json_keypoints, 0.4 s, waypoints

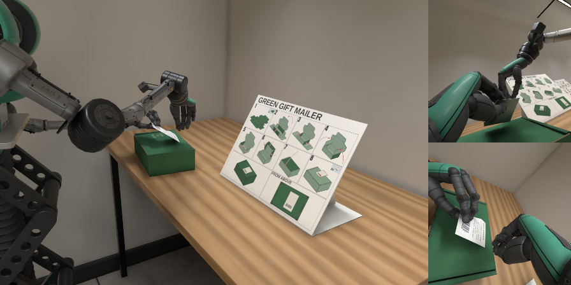R 522 138 933, 7 14 -99, 43 89 16, 0, tips 14 42 124, 21 51 126, 5 50 125, -12 51 121, -27 87 109. L 445 193 930, 64 -67 -36, -50 -1 -87, 0, tips 16 -40 124, 21 -51 125, 5 -53 125, -12 -48 121, -27 -49 109. Base. Camera 239 -977 1265, 33 89 -32, 94 -34 1
{"right": {"points": [513.5, 120.7, 1051.0, 517.2, 129.0, 931.0, 525.9, 146.7, 934.1], "thumb": [14.4, 41.6, 123.5], "index": [21.4, 51.1, 125.7], "middle": [4.5, 49.9, 125.0], "ring": [-12.3, 51.0, 121.5], "little": [-27.4, 87.0, 109.1]}, "left": {"points": [368.1, 273.6, 973.9, 440.1, 192.6, 921.5, 450.1, 192.7, 938.9], "thumb": [15.5, -40.5, 123.6], "index": [21.2, -51.5, 125.1], "middle": [4.5, -52.5, 124.9], "ring": [-12.4, -47.9, 120.7], "little": [-27.1, -49.4, 109.2]}, "base": [0.0, 0.0, 0.000]}

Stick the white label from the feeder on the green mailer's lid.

{"right": {"points": [508.8, 176.4, 1027.2, 513.0, 184.2, 907.1, 521.7, 202.0, 910.2], "thumb": [14.9, 44.1, 123.2], "index": [21.4, 48.7, 125.2], "middle": [4.1, 48.9, 125.0], "ring": [-12.3, 51.2, 121.5]}, "left": {"points": [367.0, 273.9, 939.7, 439.5, 193.9, 886.4, 449.5, 194.0, 903.7], "thumb": [15.6, -47.1, 121.1], "index": [20.2, -45.5, 121.9], "middle": [3.8, -50.8, 123.6], "ring": [-12.7, -47.5, 120.5], "little": [-28.0, -50.4, 109.2]}, "base": [0.0, -0.2, 0.000]}
